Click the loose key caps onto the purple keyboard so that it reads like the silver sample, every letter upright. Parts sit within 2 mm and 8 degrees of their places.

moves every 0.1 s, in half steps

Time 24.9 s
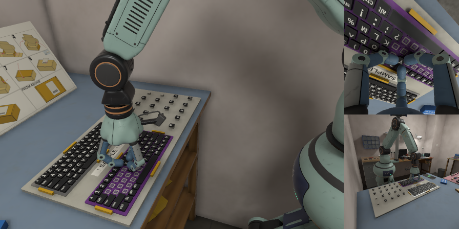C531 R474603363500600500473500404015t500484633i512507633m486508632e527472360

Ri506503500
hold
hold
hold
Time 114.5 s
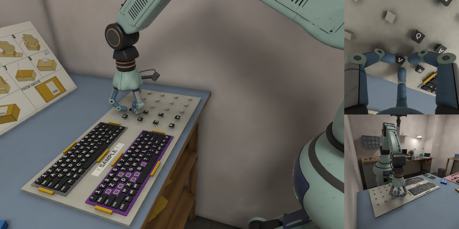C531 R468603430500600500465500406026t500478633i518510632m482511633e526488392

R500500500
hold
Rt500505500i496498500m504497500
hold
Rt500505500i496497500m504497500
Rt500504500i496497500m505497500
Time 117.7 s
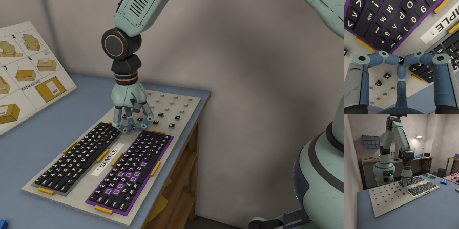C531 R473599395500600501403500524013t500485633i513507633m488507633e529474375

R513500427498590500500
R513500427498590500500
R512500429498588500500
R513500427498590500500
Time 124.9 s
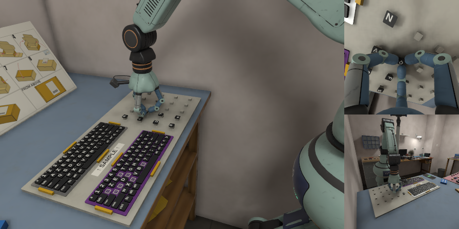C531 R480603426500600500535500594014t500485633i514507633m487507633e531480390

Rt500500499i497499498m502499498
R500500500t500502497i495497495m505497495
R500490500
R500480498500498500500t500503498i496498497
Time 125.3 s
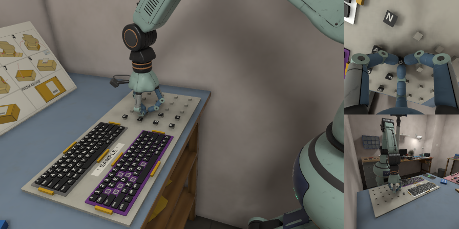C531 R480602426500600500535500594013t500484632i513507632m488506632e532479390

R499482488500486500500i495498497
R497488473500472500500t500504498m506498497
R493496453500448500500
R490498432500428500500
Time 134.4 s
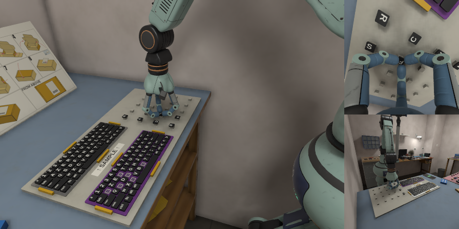C531 R492603421500600500406500535013t500486633i513507633m488507633e536473388

hold
hold
hold
hold
R500494500
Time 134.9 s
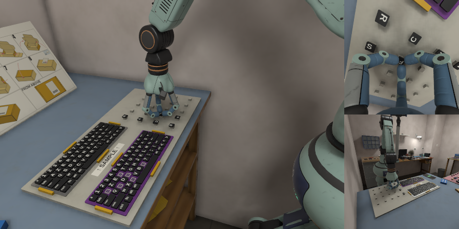C531 R492603421500600500406500535013t500486633i513507633m488507633e536473388

R500484500
R499480492500494500500
R495484475500484500500
R486492448500466500500
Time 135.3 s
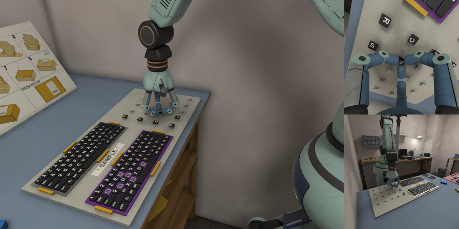C531 R492599419500600500405500530013t500485633i513507633m488507633e538470386

R475498419500444500500
R472500398500430500500
R469500386500422500500
R469500384500420500500
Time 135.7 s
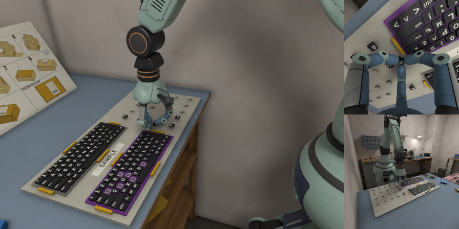C531 R487599401500600500401500489013t500485633i513507633m488507633e535468376

R469500384500420500500
R469500384500420500500
R469500384500420500500
R470500392498426500500
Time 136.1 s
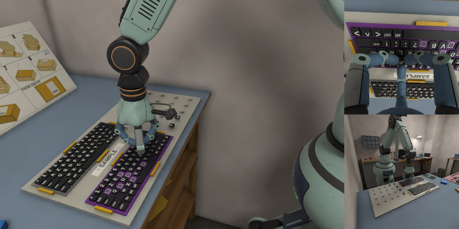C531 R480599373500600501430501428013t500485633i513507632m488507633e532468364

R473500400498432500500
R481502425498448500500
R488506450498466500500
R493514473498482502500
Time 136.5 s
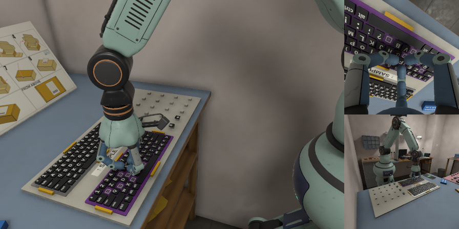C531 R475600356501600500464501407013t500485633i513507632m488507633e529469356

R497520490500492502500
R500518500
R500510500
hold
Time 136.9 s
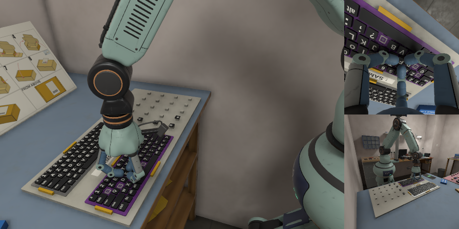C531 R475603355500600500467500405013t500485633i513507632m488507633e527471356

hold
Rt500503498i495498498m505498497
Rt500501499i498499499m502499499
Rt500499500i501501500m499501500
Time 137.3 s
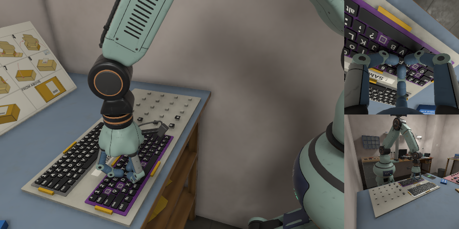C531 R475603355500600500467500406013t500485633i513507633m488507633e527471356

Rt500496500i503502500m497502500
Rt500494500i505503500m495503500
Rm495503500
Ri503502500
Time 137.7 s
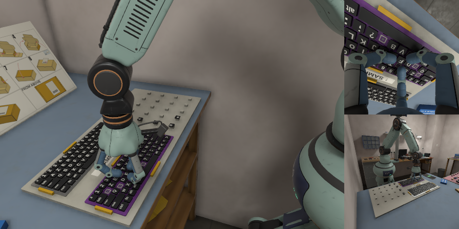C531 R475603355500600500467500406021t500481633i516509633m485509632e527471356

hold
hold
hold
R500496500
R502490502500500498500
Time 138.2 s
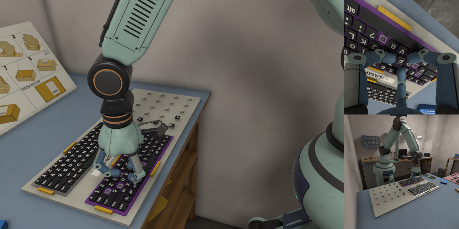C531 R475602355500600500467500406026t500479633i518510633m482510633e527471356

R510488503501500490500
R519492506504500484500
R523496507504500480500
R521500507504500480500
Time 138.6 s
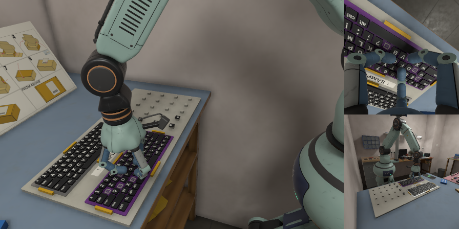C531 R479601356512599503468506406026t500479633i518510633m482510633e527471355

R512516503501500488500
R504528500
R502522500
Rm498501503
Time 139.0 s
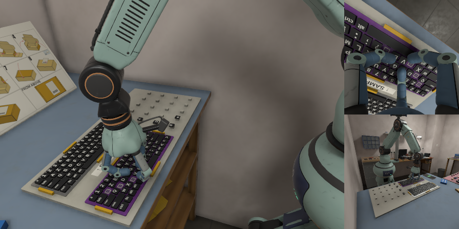C531 R480603356514599503468507406024t500479632i518510632m484509629e525474355

Rm497502504
Rm497502505
R504508500m496502506
R504492500
R506474503m495503507
R510468517500500504500
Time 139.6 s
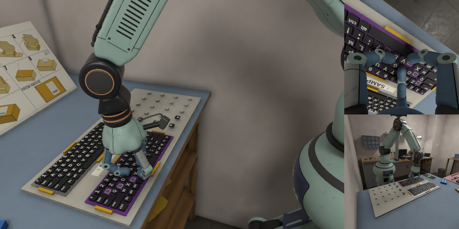C531 R480601356515599503468507406027t500479633i518510632m481511635e527472356

R517474540499502510500m500500499
R532486574499502512500m502499497
R546494606498502514500
R554498623496500514500
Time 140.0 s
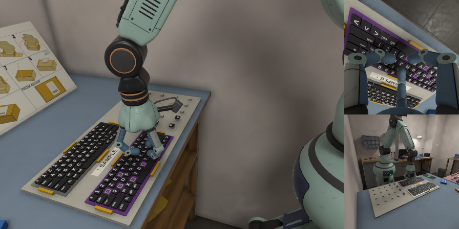C531 R485597368507600502467504406027t500479633i518510632m481511634e534465363

R554500625499500512500
R556500627501502508500
R556500625
R549500614
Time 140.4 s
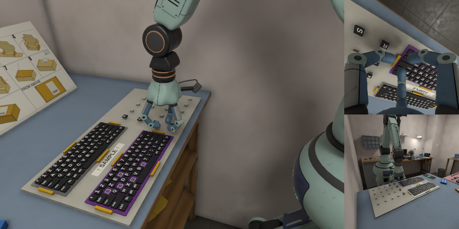C531 R497597395499600500465499406026t500479633i518510632m481511633e542462376

R541502597
R530510568
R519520543
R508526521
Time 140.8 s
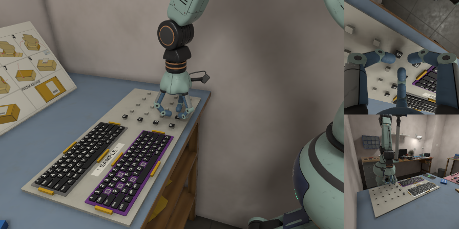C531 R506599414499600500465500406026t500479633i518510632m481511633e543464384

R501524506
R500514500
R500504498500502500500
hold
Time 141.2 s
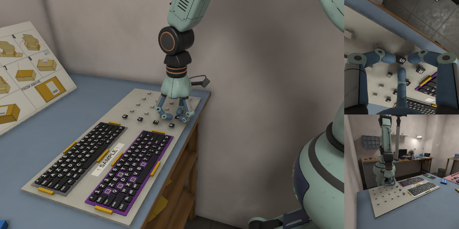C531 R506603415500600500465500406026t500479633i518510632m481511633e542466386

hold
R500502500t500505500i496498500m505497500
hold
Ri496498500m505497500
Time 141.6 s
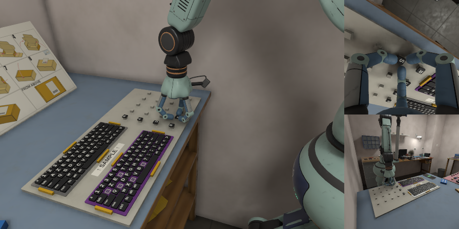C531 R506603415500600500465500406018t500483633i515509633m485509633e542467386

Rt500504500i496498500m505497500
Rt500504500i496498500m505497500
Rt500504500i496498500m505497500
Rt500501498i497499498m503498497
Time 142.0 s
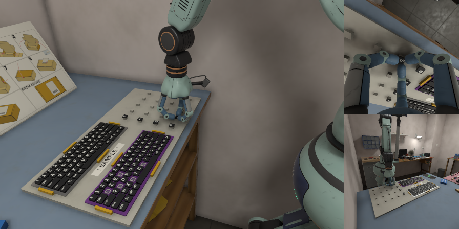C531 R506603415500600500465500406013t500486634i513508634m488507634e542466386

Rt500502497i495497496m505497495
R500492498
R498480496t500503498i495497496
R492482483500510500500i494497496m506497496
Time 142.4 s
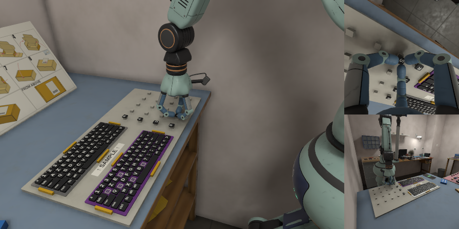C531 R506600414500600500464500407013t500485632i513507633m488506633e543465385

R482488464500524500500
R466496432500544500500
R451498404498562500500
R442500389498572500500
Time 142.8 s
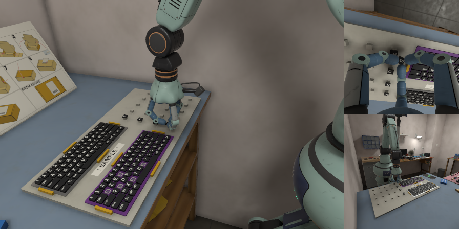C531 R497599398500600500433500426013t500485632i513507633m488506633e540464377

R439500384498578500500
R437500380498580500500
R439500382498578500500
R439500380498578502500
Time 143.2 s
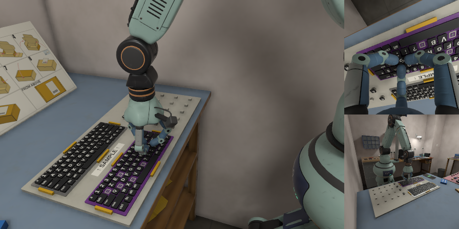C531 R484599372501600501403501477013t500485632i513507633m488506633e534465365

R441500382498576502500
R446500395498570500500
R454500410498560500500
R467504436498544502500
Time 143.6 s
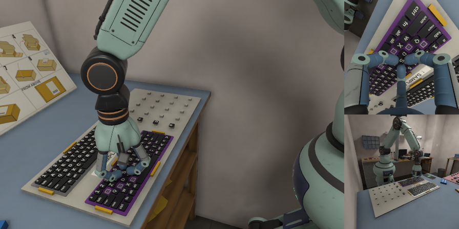C531 R473599351501600501403501525013t500485632i513507633m488506633e529469354

R480510461498526502500
R492518483498512502500
R496520496
R500514500500500500500
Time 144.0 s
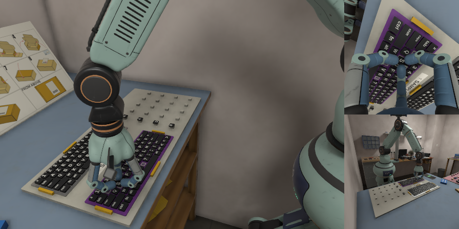C531 R471602347500600500406500533013t500485632i513507633m488506633e526472352

hold
hold
hold
Rt500502499i497498498m503499498
Rt500501500i499500500m501500500
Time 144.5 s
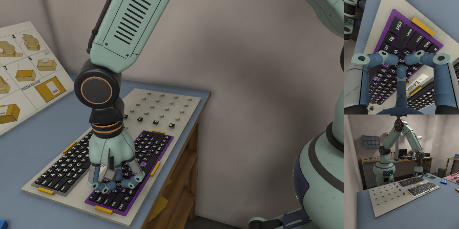C531 R471603347500600500406500533013t500485633i513507633m488506633e526473352

Rt500498500i502501500m498501500
Rt500495500i504502500m496502500
Rt500494500i505503500m493504500
hold
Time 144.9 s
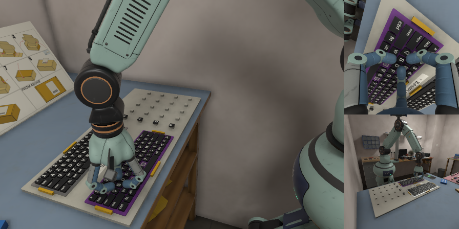C531 R471603347500600500406500533023t500480633i517509633m484509633e526473352

Ri502502500m497502500
Rm499501500
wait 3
R500494500
R502490502
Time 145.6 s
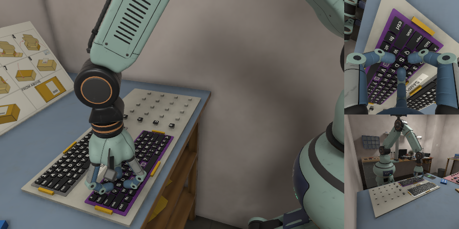C531 R471603347500600500406500533026t500479633i518510633m482510633e526472352

R507490507505500495500
R515492512512500487500
R519494512514500484500
R519500512514500485500
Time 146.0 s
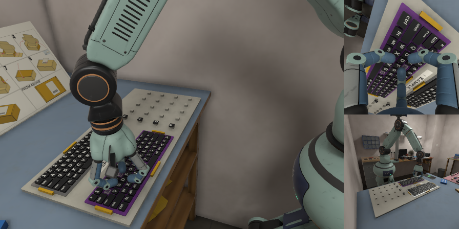C531 R474601350508600506406505533026t500479633i518510633m482510633e526472351

R511516507509500491500
R504528502
R500522500
R504514500500500498500
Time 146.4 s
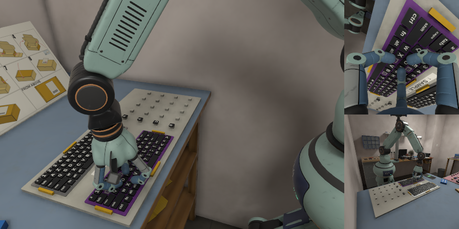C531 R475603350511599510406507533025t500479632i517509629m482510633e524475350

Ri502502504
Ri503502505
R504508502
R504492502i503503506
R504476504i504503506
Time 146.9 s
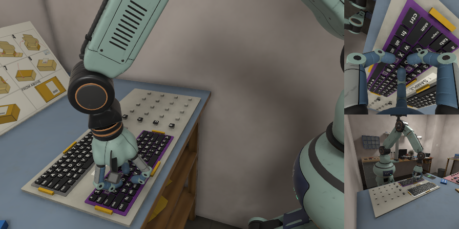C531 R476603351511599510406507533026t500479633i518510632m482510633e524474350

R498470518498500504500i503503504
R494474538493500509500i500500499
R488486571491502509500i498499498
R482494601491502509500
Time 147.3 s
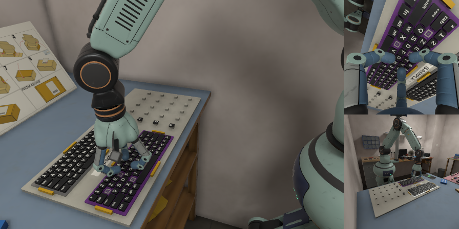C531 R474598359507600506406504534027t500479633i519512634m482510633e528470356

R479500614491500511500i499499499
R478500620493500511500
R478500622495502505500
R478498620
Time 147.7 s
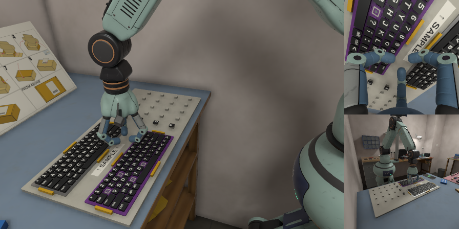C531 R469597385501600500406501534027t500479633i518511633m482510633e528473369

R478500620
R478500618
R479500608
R483502595502502502500
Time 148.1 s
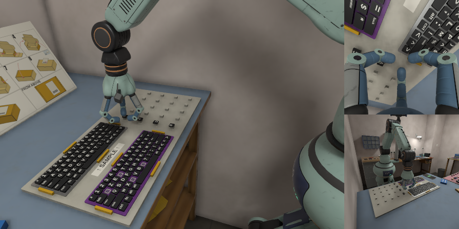C531 R465597410501600499406501534027t500479633i518511633m482510633e526481381

R488512565
R491520539
R496524518502500500500
R499524506
